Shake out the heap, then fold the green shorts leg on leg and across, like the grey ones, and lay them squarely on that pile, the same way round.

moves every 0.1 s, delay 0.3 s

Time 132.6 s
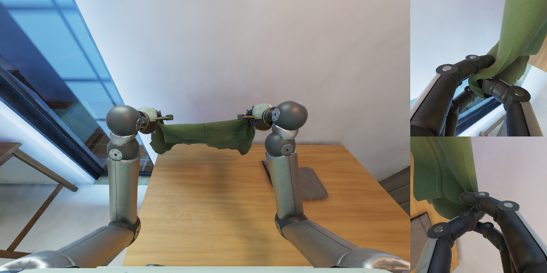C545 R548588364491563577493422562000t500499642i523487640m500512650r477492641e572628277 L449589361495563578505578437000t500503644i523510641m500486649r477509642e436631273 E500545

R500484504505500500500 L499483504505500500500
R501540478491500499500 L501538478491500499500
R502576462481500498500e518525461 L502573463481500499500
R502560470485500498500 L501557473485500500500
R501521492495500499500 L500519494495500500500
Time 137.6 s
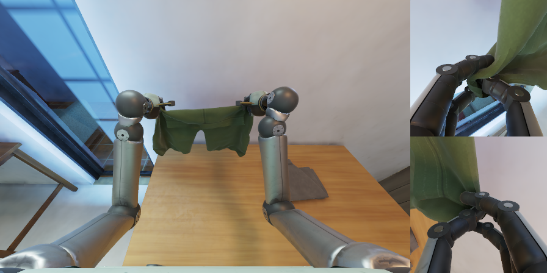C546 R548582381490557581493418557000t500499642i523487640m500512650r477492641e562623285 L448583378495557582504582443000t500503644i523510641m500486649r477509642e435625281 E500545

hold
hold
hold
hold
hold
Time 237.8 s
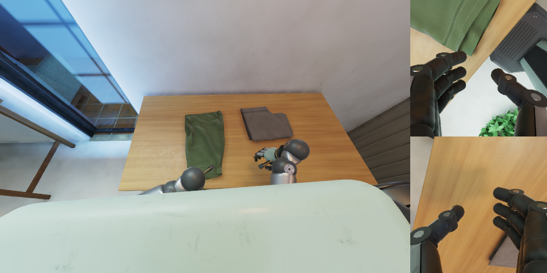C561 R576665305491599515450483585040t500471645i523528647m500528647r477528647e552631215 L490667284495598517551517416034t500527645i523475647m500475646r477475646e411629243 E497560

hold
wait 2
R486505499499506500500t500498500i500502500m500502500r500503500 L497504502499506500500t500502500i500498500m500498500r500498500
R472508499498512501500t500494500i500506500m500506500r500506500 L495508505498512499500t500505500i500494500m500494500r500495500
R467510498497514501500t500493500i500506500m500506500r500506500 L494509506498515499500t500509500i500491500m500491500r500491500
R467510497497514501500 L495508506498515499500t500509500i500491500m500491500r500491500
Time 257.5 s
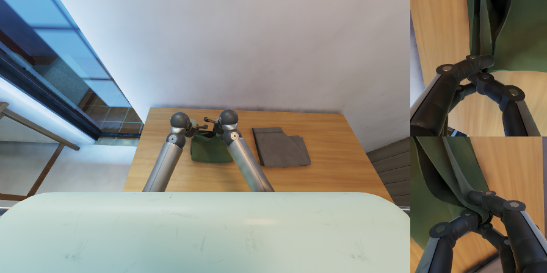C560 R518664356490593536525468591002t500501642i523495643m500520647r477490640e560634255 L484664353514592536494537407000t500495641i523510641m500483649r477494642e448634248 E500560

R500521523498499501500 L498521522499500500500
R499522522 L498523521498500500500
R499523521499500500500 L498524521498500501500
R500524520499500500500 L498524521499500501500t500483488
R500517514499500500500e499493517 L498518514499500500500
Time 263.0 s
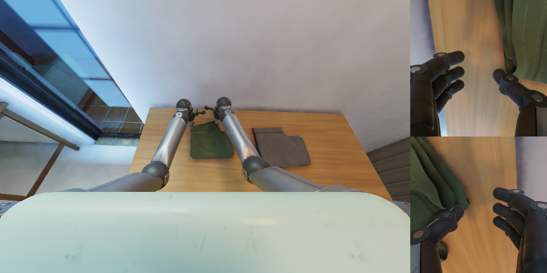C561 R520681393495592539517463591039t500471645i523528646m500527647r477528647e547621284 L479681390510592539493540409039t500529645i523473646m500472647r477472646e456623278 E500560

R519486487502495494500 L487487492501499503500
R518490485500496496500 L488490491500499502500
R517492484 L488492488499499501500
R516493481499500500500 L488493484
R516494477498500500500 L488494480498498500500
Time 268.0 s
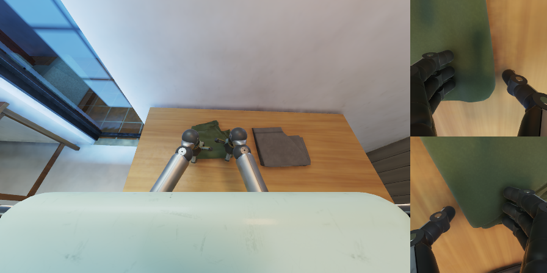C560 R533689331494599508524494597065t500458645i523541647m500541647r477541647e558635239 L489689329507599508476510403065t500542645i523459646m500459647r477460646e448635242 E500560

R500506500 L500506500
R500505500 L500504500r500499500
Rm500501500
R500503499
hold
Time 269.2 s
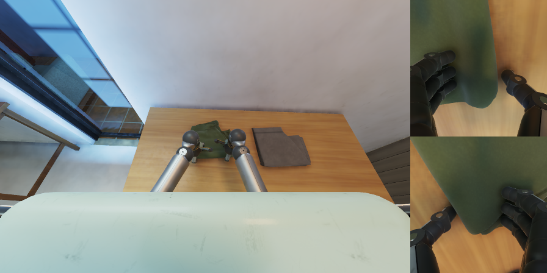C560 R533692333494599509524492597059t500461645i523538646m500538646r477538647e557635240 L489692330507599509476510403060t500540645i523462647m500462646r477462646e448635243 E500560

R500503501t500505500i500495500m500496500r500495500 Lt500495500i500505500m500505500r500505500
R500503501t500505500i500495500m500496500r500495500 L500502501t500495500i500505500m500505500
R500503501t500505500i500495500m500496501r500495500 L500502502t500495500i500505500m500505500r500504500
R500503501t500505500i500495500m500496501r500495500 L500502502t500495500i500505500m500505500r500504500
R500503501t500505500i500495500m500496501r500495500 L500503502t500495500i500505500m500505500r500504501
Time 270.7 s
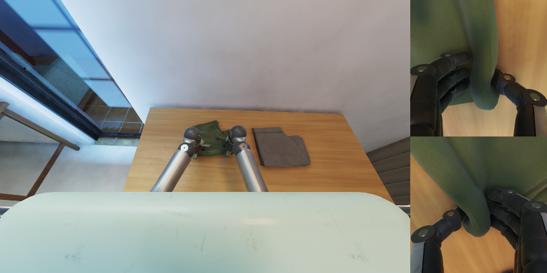C560 R534692337494599509524493597027t500477645i523520647m500521646r477520647e556635244 L490692335507599509476510403028t500525645i523481647m500479647r477479646e450635247 E500560

R501504501t500502499i500494500m500495500r500495500 L500504502i500507499m500505500r500504500
R501504501i500494500m500495500r500495500 Li500507499m500506500r500505500
Ri500494499m500495500r500495500
Ri500493499m500495500r500494500 Lt500498499i500506499m500506499r500504500
Rm500494500r500494500 Li500506499m500507499r500505500
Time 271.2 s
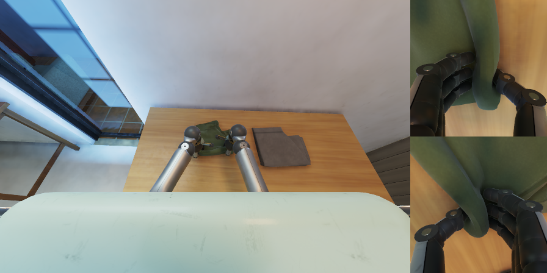C560 R535692339494599509524493597019t500480646i523515647m500517647r477515647e556635245 L490692336507599509477510403023t500525646i523486647m500484647r477484646e451634248 E500560

Rt500502500i500494500m500494500r500494500 Li500506500r500505500
Rt500502499i500494499m500494499r500493499 Lt500498499m500506499r500505500
Ri500494499m500498499r500493499 Li500506499m500507499r500506499
Ri500493499r500493499 Lt500498499i500507499r500501499
Rt500503499r500496499 Lt500498499m500507499
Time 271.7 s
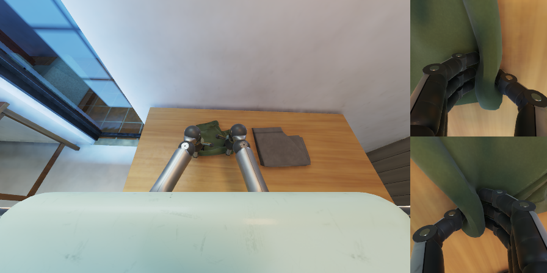C560 R535691339494599509524492597016t500477646i523509647m500511648r477510648e556635245 L490692337507599509476511403021t500528646i523493647m500489647r477488647e451634248 E500560

Rt500505498i500497498m500498499 Lt500490497i500505497m500505497r500505498
Rt500516494i500492496m500492497r500491496 Lt500479493i500509495m500510495r500511496
Rt500526489i500487493m500487495r500486493 Lt500470488i500513492m500514492r500516494
Rt500529486i500485492m500486494r500484492 Lm500513494
Rt500525488i500486493 L499505498i500512494m500512494
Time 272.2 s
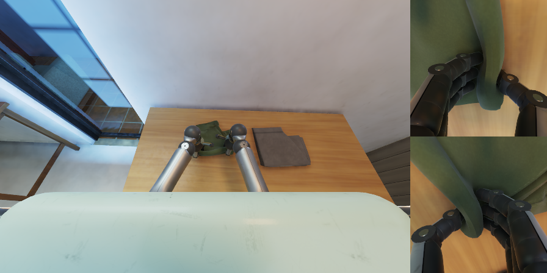C560 R535691339494599509524492597016t500477645i523506647m500510646r477507647e556635245 L490692337507599509476511403018t500528645i523497647m500493647r477490646e451634248 E500560

Rr500488494 Lt500478491r500510496
hold
Lm500512495
Lm500513495
hold
Li500512494
Lr500511495
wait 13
R499494501503499499500 L498494501503498499500
R498483505507497499500 L497483505506496499500
R498477509509497498500 L496477508508496499500t500478490i500512494m500514494
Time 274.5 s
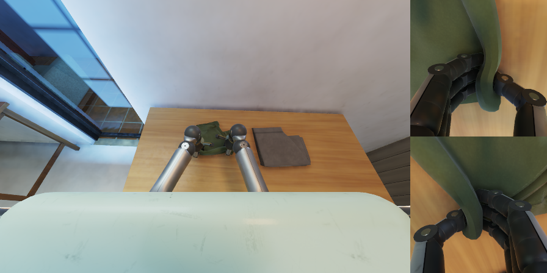C560 R535691339494599509524493597007t500483643i523503646m500507645r477502645e556635245 L490692337507599509477511403007t500520643i523499645m500495645r477496645e451634248 E500560

R498476510509497498500 L496476509508496498500
R497476511508498498500 L496476510508497498500
R497476511508499499500 L496476511508498499500i500512494
R497476513508500499500 L496476512508499499500
R496477513507500499500 L495477513507499499500
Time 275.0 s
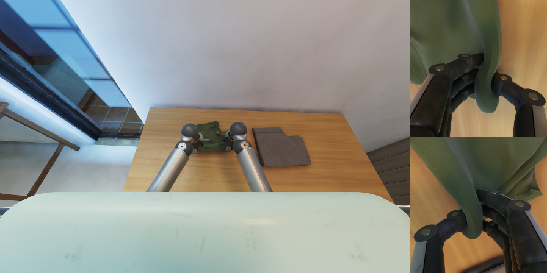C560 R534681343496597522519479596006t500484643i523503646m500507646r477500644e560635244 L489681340509597521483523404006t500519643i523500645m500495646r477497645e447635246 E500560

R496478514507500499500 L495478513506499499500i500512494
R496478514507501499500 L495478513507500499500
R495477514507501499500 L494478514507500499500
R495477514507500499500 L494478514507500500500
R496477513507500498500 L494477513507500500500
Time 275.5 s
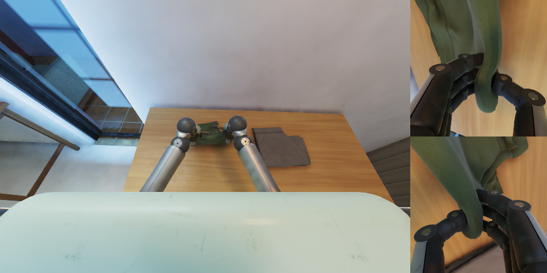C560 R531668351498594535519466592006t500484643i523503646m500508646r477500644e567634248 L487668348510593534486536408006t500519643i523500645m500495646r477497645e443635248 E500560

R496477512507501499500 L495477512507500499500
R496476511507501499500 L495476511507500499500r500510495
R496475510507500499500 L495475509507500500500
R496475508506500500500m500487494 L495476508506500500500
R496475508505501501500 L495476508505500500500
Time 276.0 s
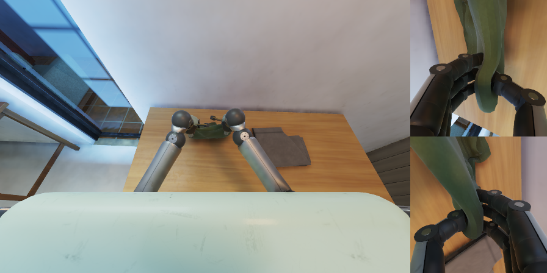C561 R529656358500589546519454587006t500484643i523502646m500508646r477499644e574632257 L485655356512588546487547413006t500519643i523500645m500495646r477497645e441634252 E500560

R496474508505501501500 L496475507505500500500
R496475507505501500500 L496475507505500500500
R497474507505500500500 L496475506505500500500
R497473507505500500500 L496474506505500500500
R496473505505501500500 L496474505505500500500
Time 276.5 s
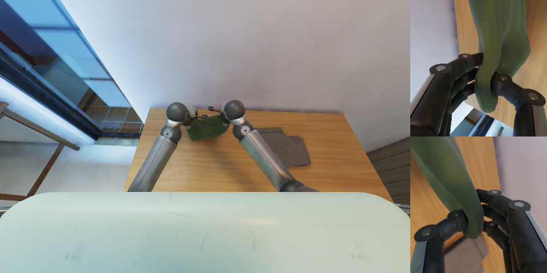C561 R527641363501583555520446581006t500484643i523502646m500508646r477499644e578629265 L482642361512583555487556419006t500518643i523500645m500495646r477497645e437633256 E500560

R497473505506501501500 L496473505506500500500
R497473504506500501500 L496473504505500500500
R497474503505500500500 L496475503505500500500
R498484502 L498485501
R499495500 L499495499
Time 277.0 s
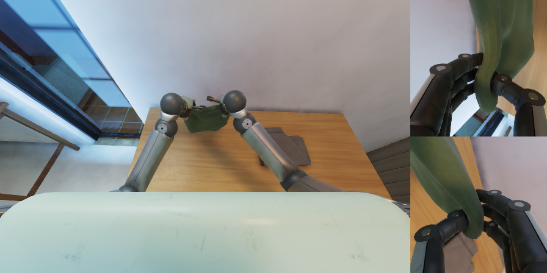C561 R525627367501577563521438576006t500484643i523502646m500508646r477499644e581624274 L480627365512577563487564424006t500518643i523500646m500495646r477497645e435631262 E500560

hold
hold
hold
hold
Li500513494
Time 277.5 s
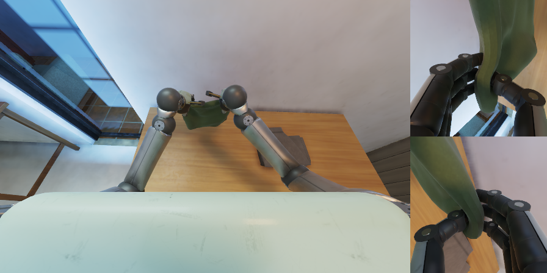C561 R524621368501575566521436574006t500484643i523502646m500508646r477499644e582622278 L480621366512575566487567427006t500518643i523500646m500495646r477497645e434630265 E500560

hold
hold
Lm500515493
hold
hold
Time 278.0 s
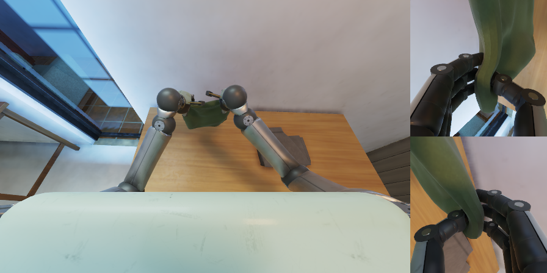C561 R524621368501575566521436574006t500484643i523502646m500508646r477499644e582622278 L480621366512575566487567426006t500518643i523501646m500495646r477497645e434630265 E500560

hold
hold
hold
hold
hold
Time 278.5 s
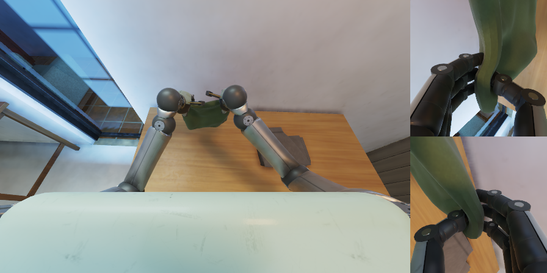C561 R524621368501576566521436574006t500484643i523502646m500508646r477499644e582622278 L480621366512575566487567426006t500518643i523501646m500495646r477497645e434630265 E500560

hold
hold
hold
hold
hold
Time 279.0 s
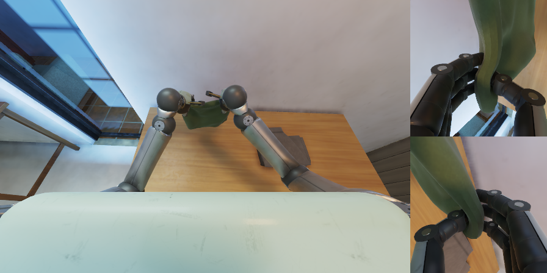C561 R524621368501575566521436574006t500484643i523502646m500508646r477499644e582622278 L480621366512575566487567426006t500518643i523501646m500495646r477497645e434630265 E500560

hold
hold
hold
hold
B500495500
B500487500
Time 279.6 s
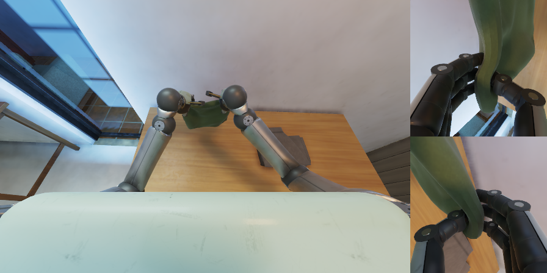C561 R524621368501575566521436574006t500484643i523502646m500508646r477499644e582622278 L480621366512575566487567427006t500518643i523501646m500495646r477497645e434630265 E500560

B499478500
B498469500
B498461500
R504500498 Lr500511495 B498454500
B498447500
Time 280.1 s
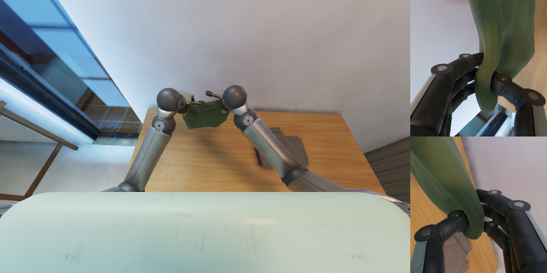C561 R525621368501576566521436574006t500484643i523502646m500508646r477499644e584622277 L480621365512575566488567426006t500518643i523501646m500495646r477497645e436630264 E500560

B498443500
Li500513493 B498439500
Lt500478491 B498434500
B497432501
B497431500
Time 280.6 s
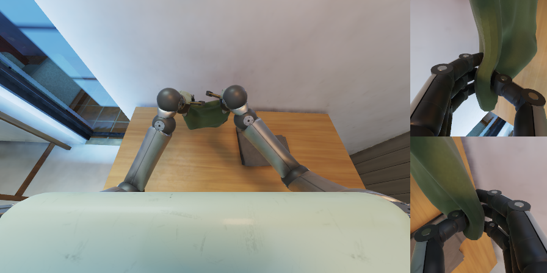C561 R524621368501575566521436574006t500484643i523502646m500508646r477499644e582622278 L480621366512575566487567427006t500518643i523501646m500495646r477497645e435630265 E500560

Lt500478490 B497431500
Lm500516493 B497432500
B497435500
B498439500
B498442500
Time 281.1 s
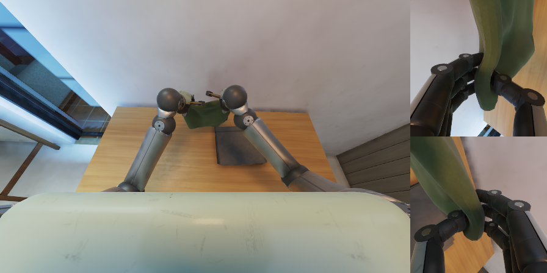C561 R524621368501575566521436574006t500484643i523502646m500508646r477499644e582622278 L480621366512575566487567427006t500518643i523501646m500495647r477497645e434630265 E500560

B498448500
B498456500
B498463500
B499470500
B499479500
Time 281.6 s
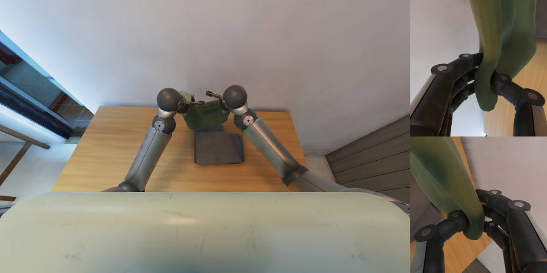C561 R524621368501576566521436574006t500484643i523502646m500508646r477499644e581622277 L479621366511575566487567426006t500518643i523501646m500495647r477497645e433630264 E500560

B500488500
hold
hold
hold
hold
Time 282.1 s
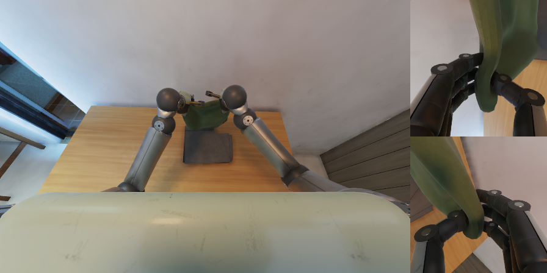C561 R523621368501576566521436574006t500484643i523502646m500508646r477499644e581622278 L479621366511575566487567426006t500518643i523501646m500495647r477497645e433630264 E500560

hold
hold
hold
hold
hold
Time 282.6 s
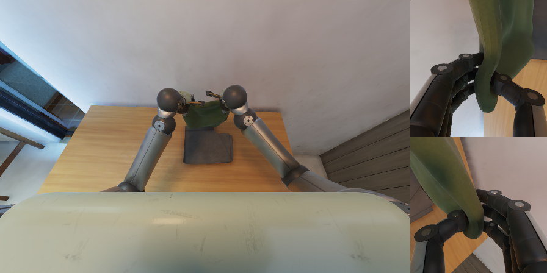C561 R524621368501575566521436574006t500484643i523502646m500508646r477499644e582622278 L480621366512575566487567427006t500518643i523501646m500495647r477497645e434630265 E500560

hold
hold
hold
hold
hold
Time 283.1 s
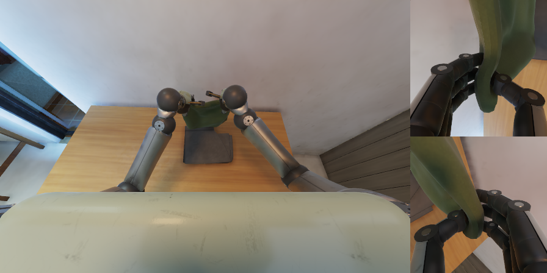C561 R524621368501576566521436574006t500484643i523502646m500508646r477499644e582622278 L480621366512575566487567427006t500518643i523501646m500495647r477497645e434630265 E500560

hold
hold
R501501520501500500500 L501501520501500500500
R502503542502500500500 L502503541502500500500
R503505548503501500500 L503505547503500500500
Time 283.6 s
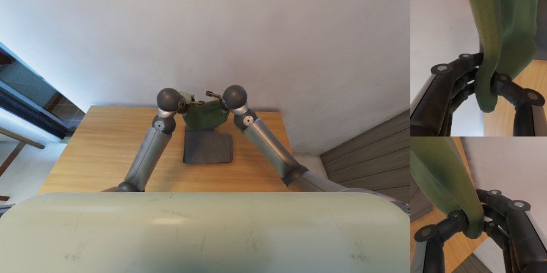C561 R524621368501575566521436574006t500484643i523502646m500508646r477499644e582622278 L480621366512575566487567426006t500518643i523501646m500495647r477497645e434630265 E500560

R503507541503501500500 L502506541504500500500
R503506530504500499500 L501506530504500499500
R502507520504500499500 L501507520503500499500
R502509511 L501509511r500511495
R501513503 L500513503
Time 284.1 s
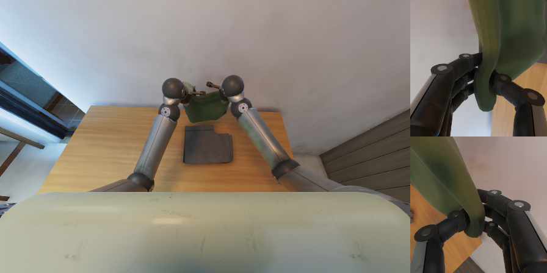C561 R525623386502574568522434572006t500485643i523502646m500508646r477499644e573621282 L480623383511572568488569429006t500518643i523501646m500495647r477497645e443628272 E500560

R500520497499500501500 L499520496500500501500
R500526492498499501500 L499526492499500501500
R500529488498499500500 L499529488497500501500
R501529485498500500500 L500529485497500500500r500511494
R501526483497500501500 L500526483497500500500
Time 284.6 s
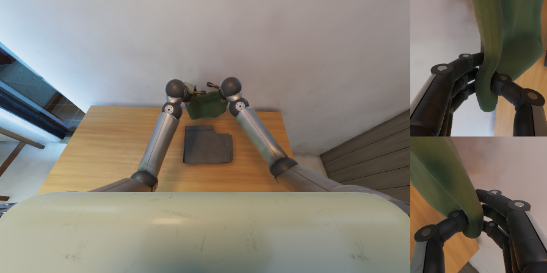C561 R525628393502572570521432570006t500485643i523502646m500508646r477499644e572621283 L481629390512571570488571430006t500518643i523501646m500495647r477497645e445628272 E500560

R501520482497499501500 L500521482497500501500
R500515479497499500500 L500516478497500501500
R500513475496500500500 L499512475496500501500
R500511472496500501500 L500510472496500501500
R500510471496499501500 L499510471496500501500
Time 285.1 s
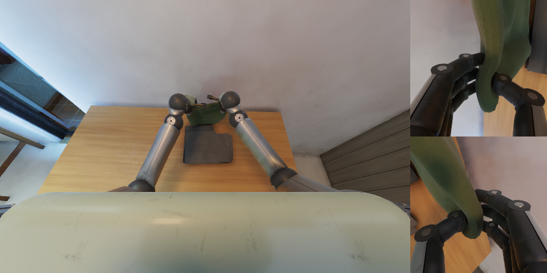C561 R525643386500575566522436573006t500485643i523502646m500508646r477499644e573626274 L481643383511574566488567427006t500518643i523501646m500495647r477498645e443631265 E500560

R501511472496499500500 L500512471496500501500
R500512473496500500500 L500512473495500501500
R500514474495500501500 L499514475495500501500
R500515475494499501500 L499515475494501501500
R500516475495499501500 L500516475494501501500
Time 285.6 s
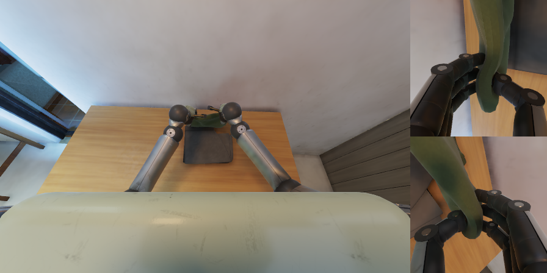C561 R525650371499580560521442579006t500485643i523502646m500508646r477499644e576629265 L481650368510579560487561422006t500518643i523501646m500495647r477498645e437633257 E500560

R501516475495499501500r500492496 L500516475495500501500
R501516476495499501500 L500516476495500501500
R500516477494500501500 L499515477494500501500
R500516478494500501500 L500515478494500501500
R500515480494499501500 L500516479494500502500
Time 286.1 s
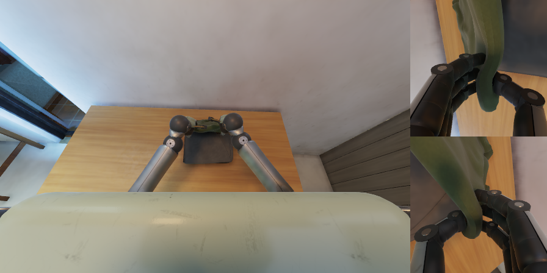C561 R526658357496585552521450584006t500485643i523502646m500508646r477499644e576632255 L481658355509585552486553416006t500519643i523501646m500495647r477498645e433634249 E500560

R500515481494499501500 L499516480494500502500
R500515481494499501500 L499515482494500501500
R500515481494499501500 L500515482493500501500
R501515482494499501500 L500515482493500501500
R500515484494499501500 L500514484494500501500
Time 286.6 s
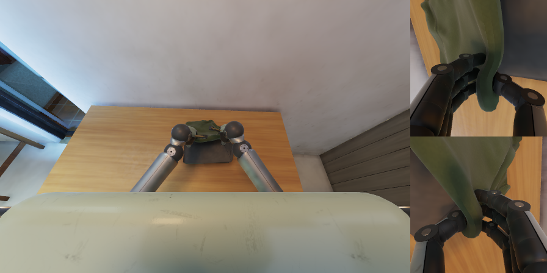C560 R526667346494591542521460589006t500484643i523502646m500508646r477498644e572634245 L481667344507590543485543411006t500519643i523501646m500496647r477498645e430634245 E500560

R500514486494499501500 L500513486494500501500
R500509491 L500509491
L500503496t500477489
hold
hold
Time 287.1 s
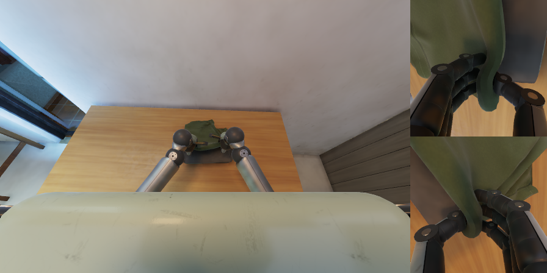C560 R526674338492594533520470593006t500484643i523502646m500508646r477498644e566635238 L481674336506594533485534407006t500519643i523501646m500496647r477498645e432635241 E500560

hold
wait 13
R501503495498500499500 L500503496498501501500
R502505492497500499500 L501506493496501501500
R502507492496499499500 L502507492496500501500
R502507492496499499500 L501507491496500501500
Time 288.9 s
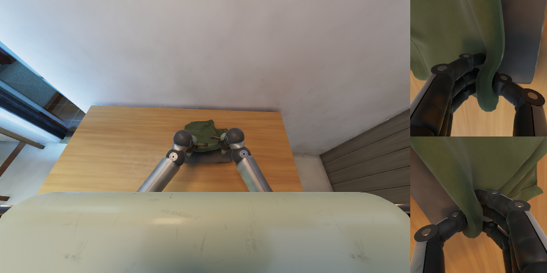C560 R526675337492595531520471594006t500484643i523502645m500508646r477498644e566635237 L481675334505595531485532406006t500519643i523501646m500496647r477498645e432635240 E500560

R501507492496500499500 L500507492496500501500
R501507492496500500500 L500507492496500501500
R500507493496499500500 L500508492496500501500
R500508493496499500500 L500508492495500501500
R501508493496500499500 L500508493495500501500
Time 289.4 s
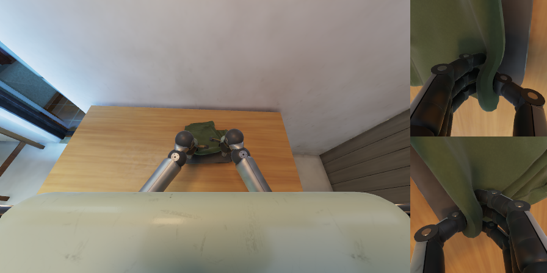C560 R526679333494597524519478596006t500484643i523502645m500508646r477498644e566635237 L482678330504597524484525404005t500519643i523501646m500496647r477498645e434635240 E500560

R501508493496500499500 L500508493495501501500
R500505495497500500500 L500506495
L500504497499500500500
hold
hold
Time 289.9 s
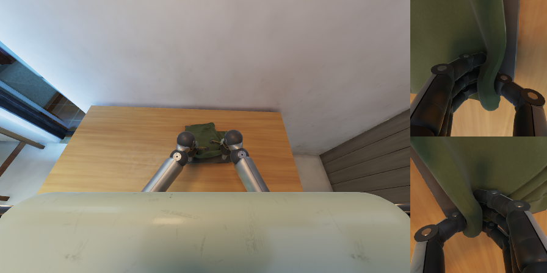C560 R526682330494598517518484597006t500484643i523502645m500508646r477498644e563635236 L482682327503599516484517403006t500519644i523501646m500496647r477498645e437635240 E500560

R500502497t500521490i500489495m500488495r500493496 L499502496t500477489
R500502496t500510496i500502499m500499499r500505501 L499502495t500487495i500499499m500502498r500498500
R500502495t500487502i500525503m500519502r500526504 L499502495t500509501i500474502m500484501r500474503
R500502495t500471502i500540501m500535501r500538503 L499502495t500525501i500460501m500462500r500459502
R500501496t500467502i500537501m500533500r500535502 L499501495t500529501i500463500m500463500r500462501
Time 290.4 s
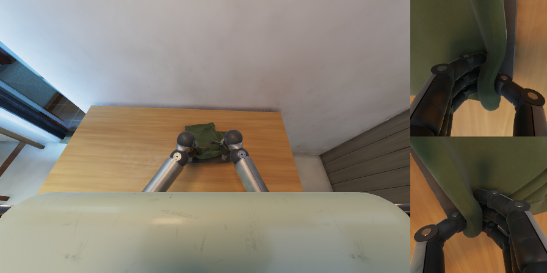C560 R526682329494599516518485597006t500484643i523502645m500508646r477498644e563635236 L482682327503599516484516403006t500519644i523501646m500496647r477498645e437635240 E500560

R499501497i500524499m500525499r500522500 L500501496t500526500m500472499r500475499
R499501497t500488500i500512499m500511499r500515499 L500501497t500512500i500486499
R499500496i500505499 L500500497m500495499r500496499
R499500496m500501500 L499500497t500499500r500499500
R499501496t500500499m500499500 L499500496t500499500
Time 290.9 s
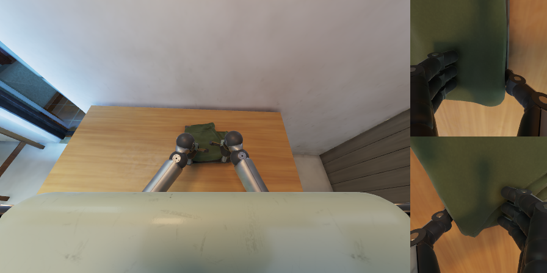C560 R526683328494599515518486597067t500457645i523540647m500542647r477536648e563635235 L482683325503599516484516403066t500543645i523462647m500460647r477459647e436635238 E500560

R500501496 L500500496
R500500496 L500500497
R500500497 L499501497
R499501497 L499501496
R499501496 L499501496
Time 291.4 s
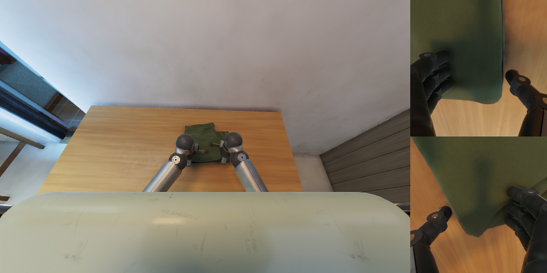C560 R526683326494599515518486597074t500453645i523545646m500545647r477545647e564635234 L482683323503599516484516403075t500547645i523455647m500455646r477455647e435635237 E500560

R500500496 L499501496
R500500496 L500500496
R499501496 L500500496
R499501497 L500501496
R499500497 L500501496
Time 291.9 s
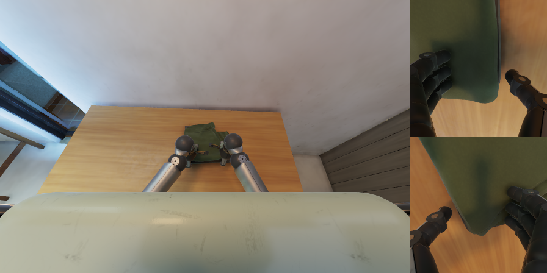C560 R526683324494599515518486597074t500453644i523545646m500545647r477545647e565635233 L481683322503599516484516403075t500547645i523455647m500455646r477455647e434635236 E500560

R499500496 L499500497
R499501496 L499500497
R500501496 L500500496
R500501496 L500501496
hold
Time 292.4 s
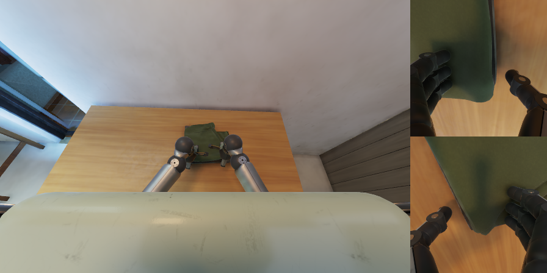C560 R525682323494599515518486597074t500453644i523545646m500545647r477545647e566635232 L481682320503599516484516403075t500547645i523455647m500455646r477455647e433635235 E500560

hold
Lr500501500
hold
R500499499 L500499499
R500492499 L500492499
R500485499 L500485498
R500481499 L500481498
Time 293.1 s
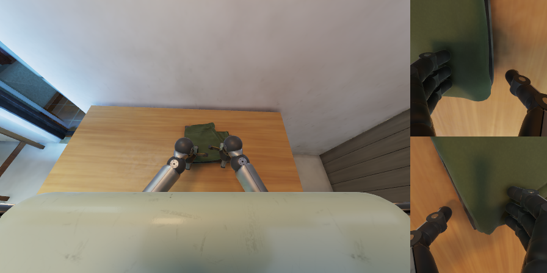C560 R525682322494599515518486597074t500453644i523545646m500545647r477545647e566635231 L481682319503599516484516403075t500547645i523455647m500455646r477454647e432635234 E500560

R500482498 L499482498
R500483498 L500483498
R500483498 L500483498
R500484497500499499500 L500484498
R500484497501499499500 L499484497501499500500
